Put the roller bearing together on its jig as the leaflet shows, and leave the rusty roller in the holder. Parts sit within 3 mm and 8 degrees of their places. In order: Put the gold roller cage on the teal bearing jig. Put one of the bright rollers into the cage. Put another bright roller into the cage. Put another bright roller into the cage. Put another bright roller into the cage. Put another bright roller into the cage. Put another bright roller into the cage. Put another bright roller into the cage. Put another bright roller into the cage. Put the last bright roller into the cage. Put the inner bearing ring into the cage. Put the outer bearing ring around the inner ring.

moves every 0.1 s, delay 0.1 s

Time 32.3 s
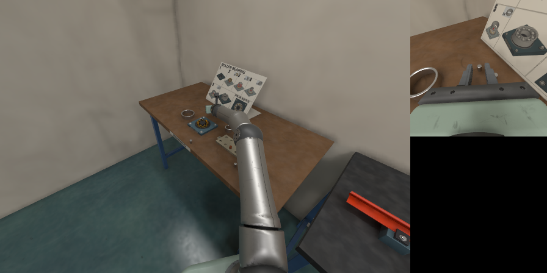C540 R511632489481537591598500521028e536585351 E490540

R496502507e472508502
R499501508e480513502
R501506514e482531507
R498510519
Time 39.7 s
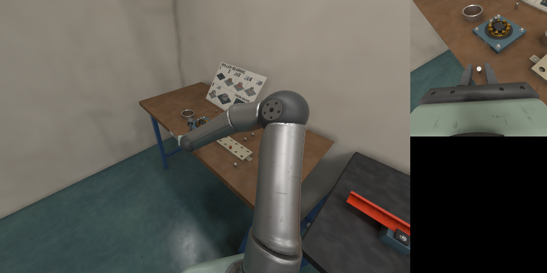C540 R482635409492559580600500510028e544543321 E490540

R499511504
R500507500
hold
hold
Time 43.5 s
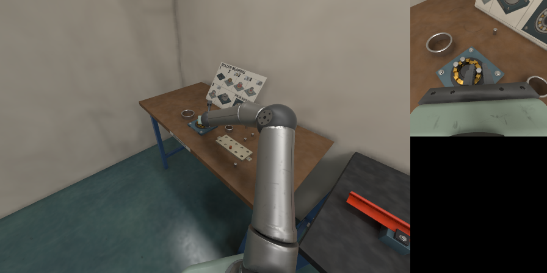C540 R505634450499558581600500502017e550558335 E490540

R502485499500500500511
R509484497
R519488495500501500500
R533493493e518490487
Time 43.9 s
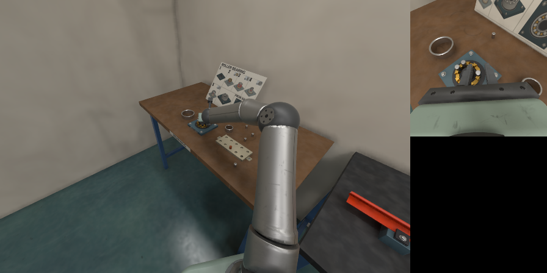C540 R508628449499558581600500502028e551553331 E490540

R545499490501501500500e525491484
R551502488501502501500e526492483
R550502487e526493482
R551502488501501500500e526494482
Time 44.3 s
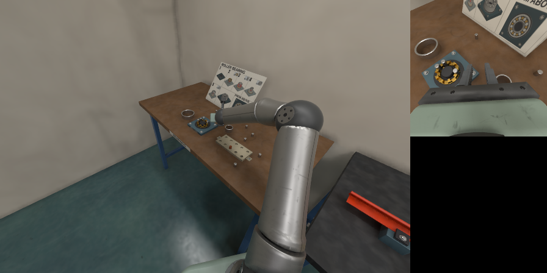C540 R528628444501557582600500499028e562549323 E490540

R552503487501502500500e527496483
R552503487e528498482
R550502488501502500500
R546502490
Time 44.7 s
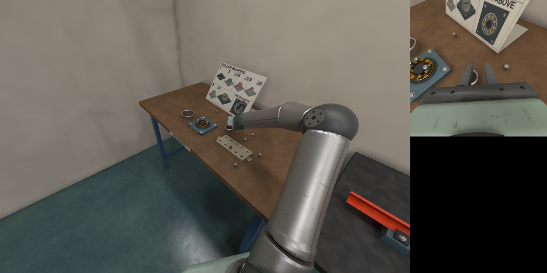C540 R551629438502556583600500497028e575549315 E490540

R537504492
R523507498500501500500
R510510503
R503508504
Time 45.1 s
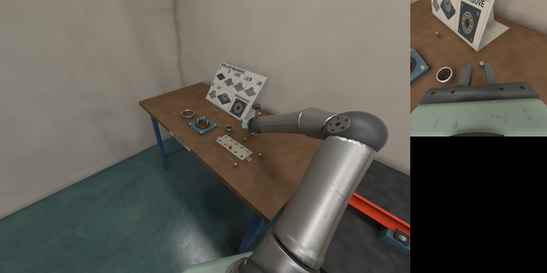C540 R565631436504556583600501495028e581551313 E490540

R501504502
hold
hold
hold
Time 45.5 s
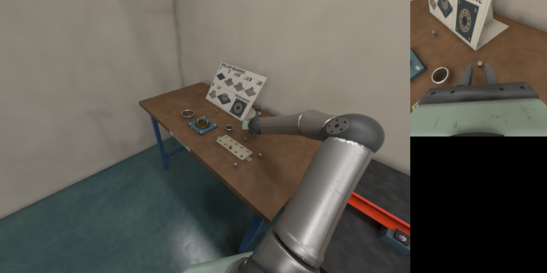C540 R565633437504556583600500495028e582552314 E490540

R501502507
R502504514
R502508519
R502510519500500499500
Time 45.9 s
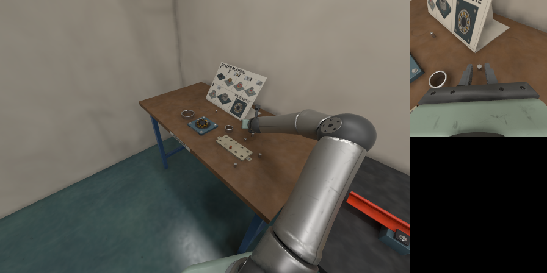C540 R566635442504556583600500495028e580555318 E490540

R501512513
R501512505
R501507501
hold
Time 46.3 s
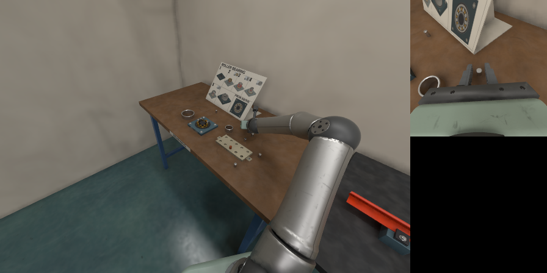C540 R566639446505556583600499495028e581559322 E490540

hold
R500500500500500500472
hold
hold
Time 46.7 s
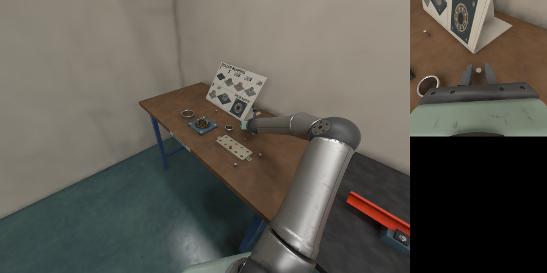C540 R566639446505556583600499495013e581559322 E490540

hold
R500498500
R500492500
R499485500
R496476500
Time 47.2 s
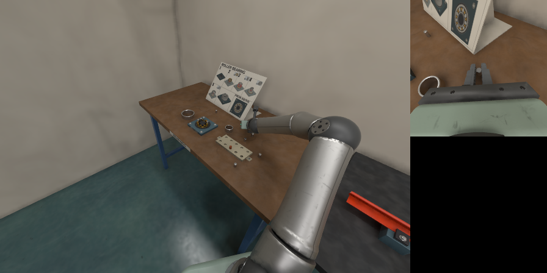C540 R566637446504556583600500495013e579557321 E490540

R492471500500499500500
R479477500500498500500
R466489501500497500500
R456496502500496500500
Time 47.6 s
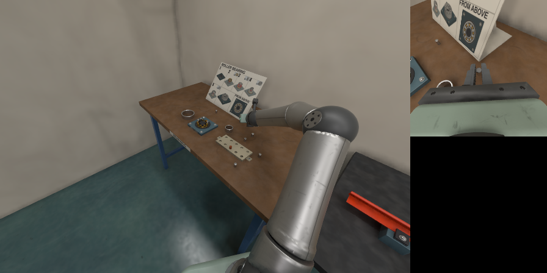C540 R559627446502556583600500497013e569549320 E490540

R452499501500496500500e487500507
R450500501500496500500
R450501501500495500500
R449501501500495500500
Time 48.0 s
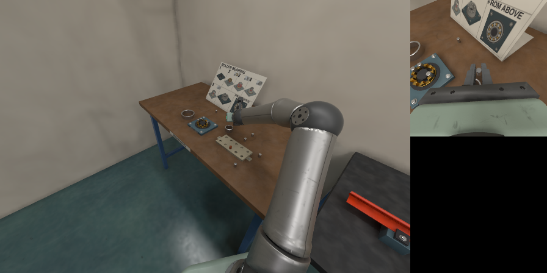C540 R538626446497556583600500504013e562549323 E490540

R450500501500495500500
R450500501500495500500
R450500501500496500500e482505510
R450500502500496500500
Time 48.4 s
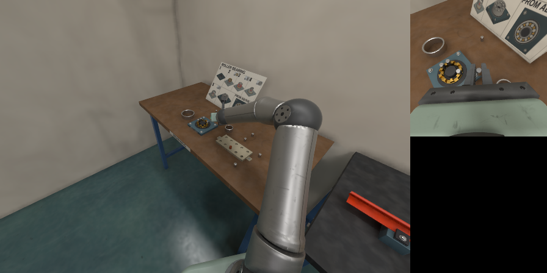C540 R515626447491556583599499511013e553550327 E490540

R451500502500495500500
R455500501500496500500
R463502502500497500500
R477506503
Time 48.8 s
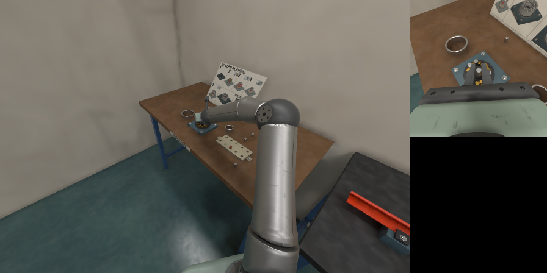C540 R496626447486556582599499517013e546552330 E490540

R489508504500499500500
R496507503
R499504502
R500501501
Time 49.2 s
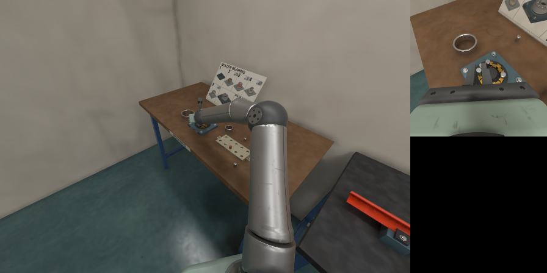C540 R489630449485556581598499519013e542555334 E490540

R500500501
hold
hold
hold
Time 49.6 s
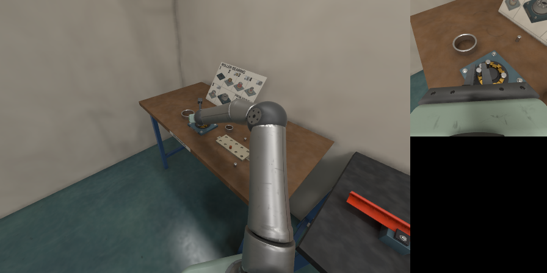C540 R489630449485556581598499519013e542555334 E490540

R500504500500500501500
R500508501
R500510501
R499509500500500500510
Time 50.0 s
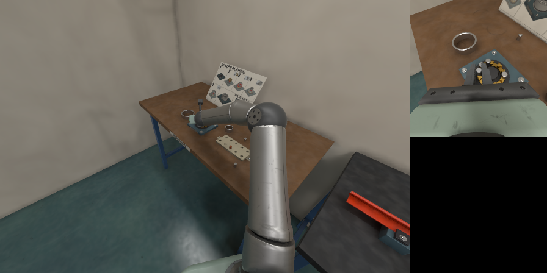C540 R489633449484556581598500519013e543557335 E490540

R500505500500500500505
R500500500
R500492500e503498498
R501485499500500500511e502493495
